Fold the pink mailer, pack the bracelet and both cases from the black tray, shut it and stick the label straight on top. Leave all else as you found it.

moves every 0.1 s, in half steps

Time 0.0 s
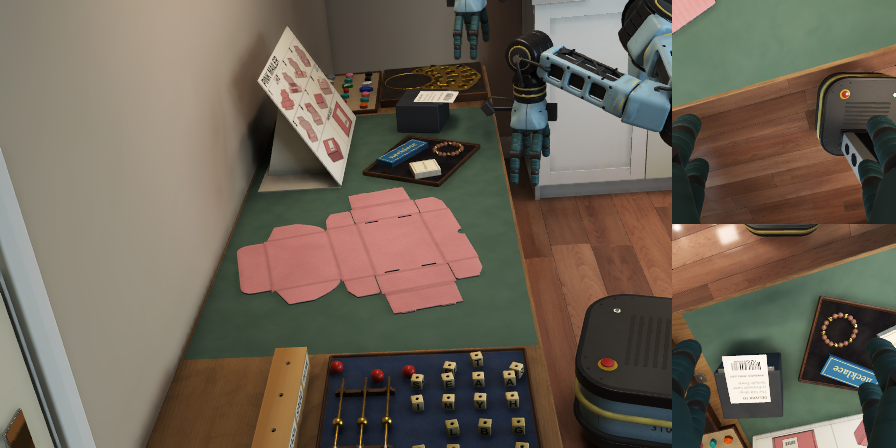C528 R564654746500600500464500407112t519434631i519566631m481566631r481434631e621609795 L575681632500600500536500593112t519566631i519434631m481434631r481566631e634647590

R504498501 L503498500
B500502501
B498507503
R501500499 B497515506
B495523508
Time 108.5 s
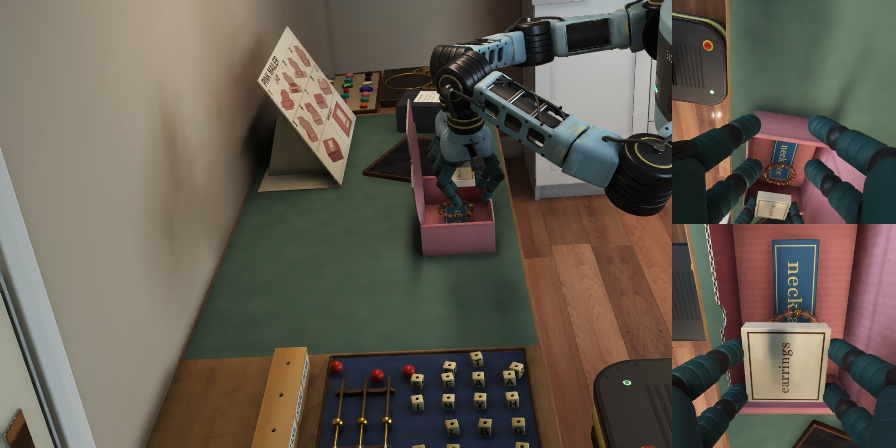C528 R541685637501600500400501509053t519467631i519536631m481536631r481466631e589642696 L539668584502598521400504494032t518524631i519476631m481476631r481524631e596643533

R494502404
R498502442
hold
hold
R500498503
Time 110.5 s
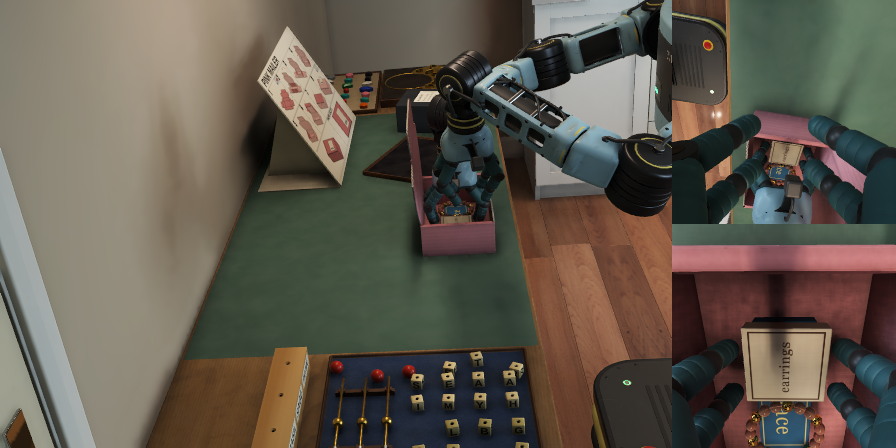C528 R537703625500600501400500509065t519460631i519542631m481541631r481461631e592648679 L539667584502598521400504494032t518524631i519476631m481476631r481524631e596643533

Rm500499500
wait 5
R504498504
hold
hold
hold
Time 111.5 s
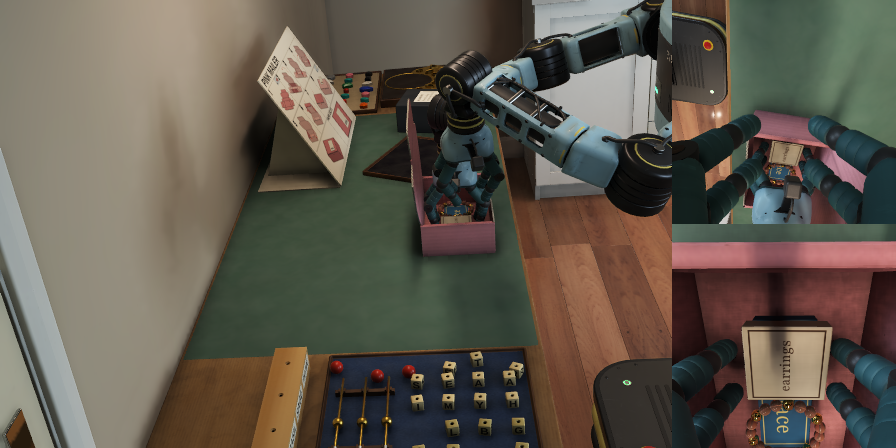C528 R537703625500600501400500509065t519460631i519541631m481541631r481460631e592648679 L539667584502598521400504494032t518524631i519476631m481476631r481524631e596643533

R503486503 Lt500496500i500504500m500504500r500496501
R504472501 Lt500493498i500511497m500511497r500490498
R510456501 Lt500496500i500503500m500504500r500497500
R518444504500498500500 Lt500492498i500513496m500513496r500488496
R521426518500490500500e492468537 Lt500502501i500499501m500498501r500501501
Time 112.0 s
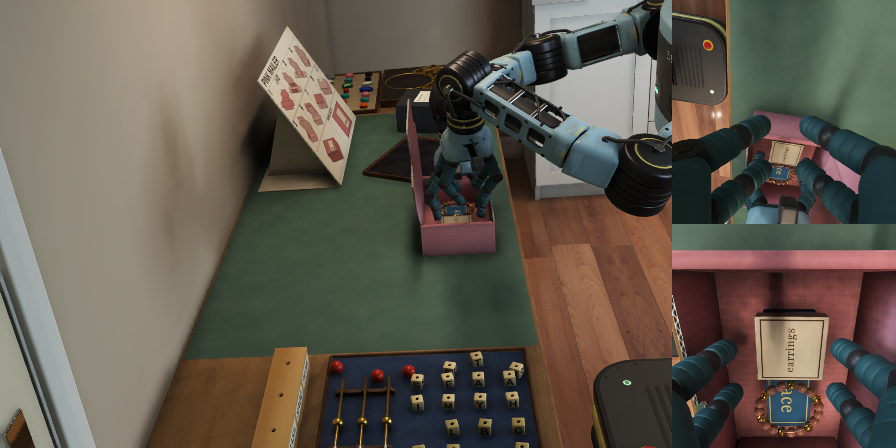C528 R539695625500600500400500508065t519460631i519541631m481540631r481460631e591646681 L539668584502598521400504494015t518517630i519485629m481485629r481515629e596643533

R520412537499478501500t500506500i500494500m500494500r500506500 Lt500502501i500497501r500503501
R517426554499454501500t500512500i500488500m500488500r500512500 Lm500494502
R517450565499430501500t500512500i500488500m500488500
R516472569499412501500t500512500i500488500m500488500r500512500
R516482572497404503500t500510500i500488500m500488500r500511500
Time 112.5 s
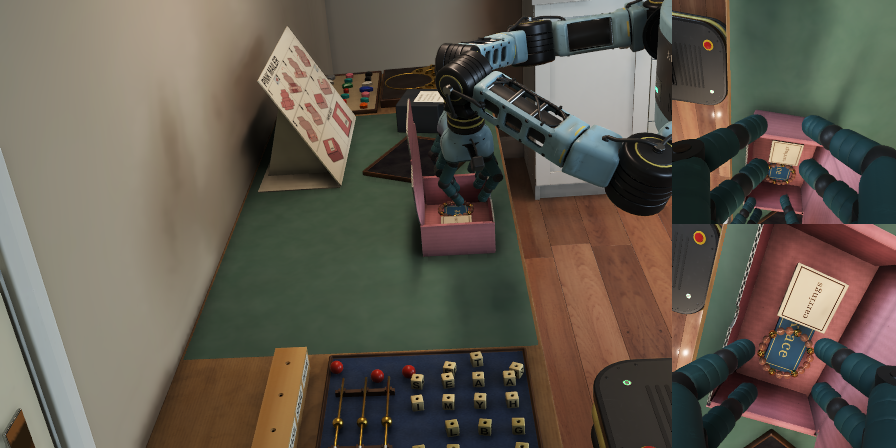C528 R542683637498600498407497464037t519474631i519527631m481527631r481473632e589642696 L539668584502598521400504494023t518520631i519481631m481481631r481520631e597642533

R514486573497400503500t500508498i500488497m500488497r500512497
R516486575497398503500t500504500i500496500m500496500r500505500e510498581
R516486575499398501500t500507498i500489497m500489497r500511497
R517486573499400501500t500515495i500479492m500478492r500522491
R514486573497402503500t500503500i500495499m500495499r500506499
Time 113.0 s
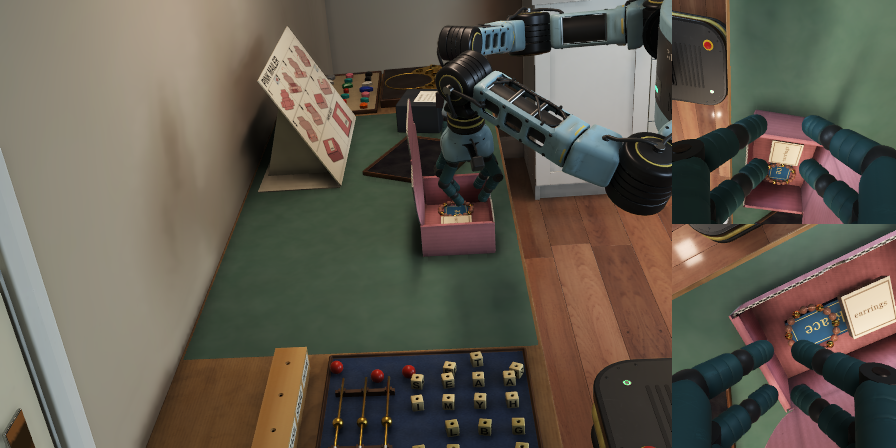C528 R545680651497600495451494413011t519485629i519513628m481513628r481488629e591642714 L539667584502598521400504494024t518520631i519480631m481480631r481520631e597642532

R512488571497404503500t500495503i500507503m500507503r500492503
R509486568496406507500t500491504i500513505
R505484564496406510500r500490503
R500484562493406513500t500498500m500504501
R497482559493404513500e523498545 L500498503
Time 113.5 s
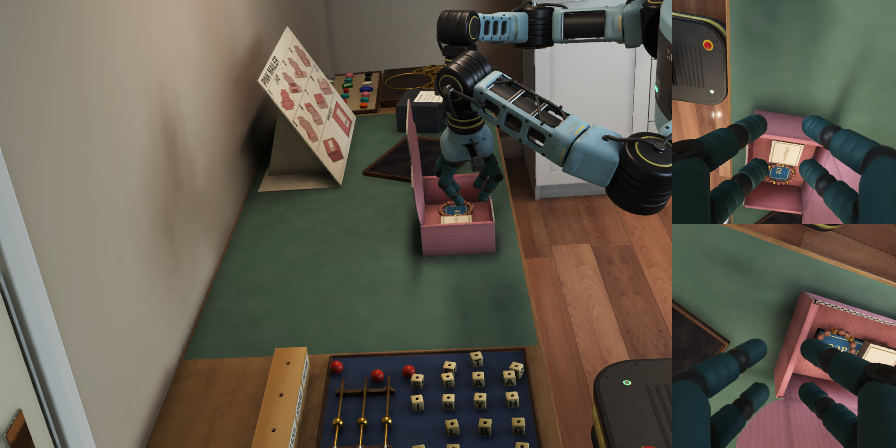C528 R546676667497599488529490405023t519480631i519520631m481519631r481480631e596643727 L539667584502598521400504494024t518520631i519480631m481480631r481520631e597642532

R496482558493402513500e526496545 L486500503500504500500
R495482557492402514500e524492541 L465502504501506499500
R490482555492404514500e519500530 L443506506503510497500
R478482554492406514500e510500516 L428506507506512497500
R445482544492412511500e487490482 L419508510506514497500
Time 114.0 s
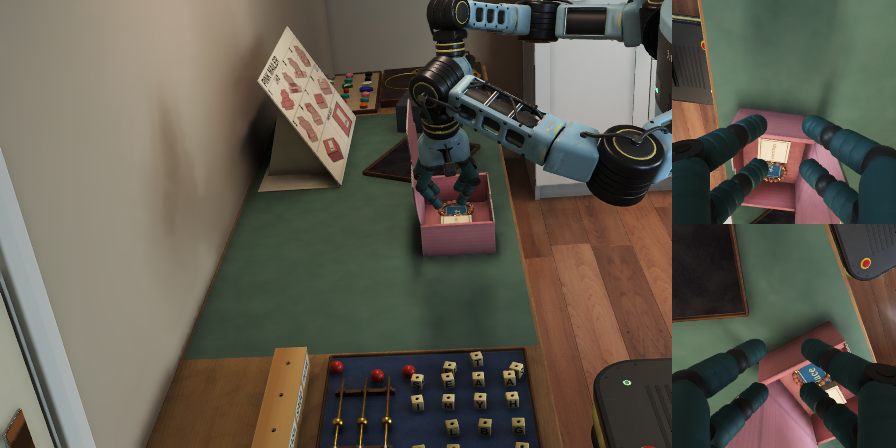C528 R543673679498598479586491450023t519480631i519520631m481520631r481480631e601642736 L529668585506597524400506501024t518520631i519480631m481480631r481520631e591642539

R411482533489420509500 L418506509504514499500
R397484519489432506500 L428506507503512500500
R404486512492446506500 L442506505503510500500
R439492505496468504500 L467502504
R475494500499486504500
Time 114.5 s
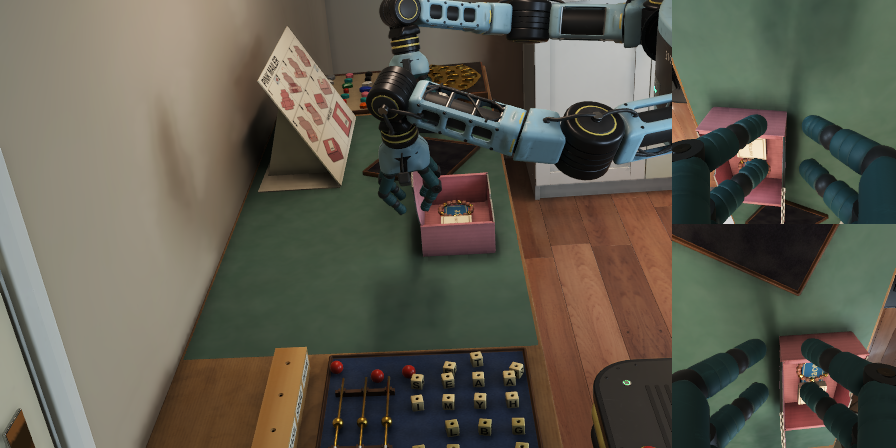C528 R524670683506596473599491491023t519480631i519520631m481520631r481480631e593636720 L515670587510596526401508509024t518520631i519480631m481480631r481520631e582637555

L501498501
R503498500
hold
hold
hold
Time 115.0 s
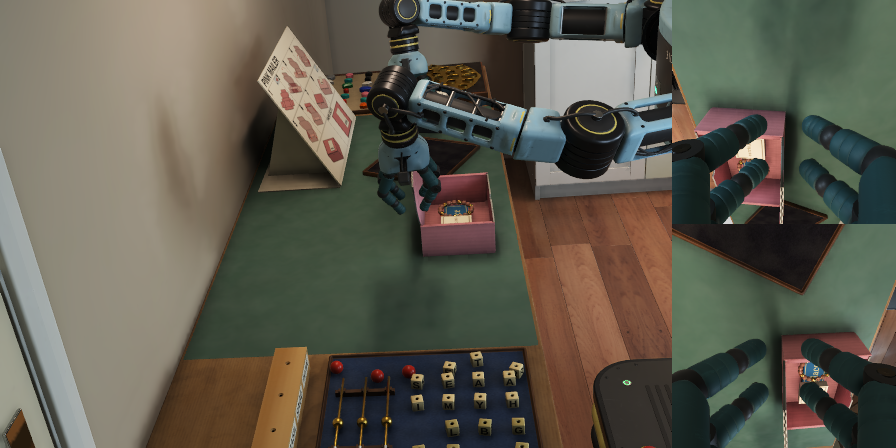C528 R524670682505596473599492491023t519480631i519520631m481520631r481480631e593636719 L515670587509596525401507509024t518520631i519480631m481480631r481520631e582637556

R503500500
R504500499
hold
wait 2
R503500486 L506498517
R503500469501500499500 L509498537499500499500
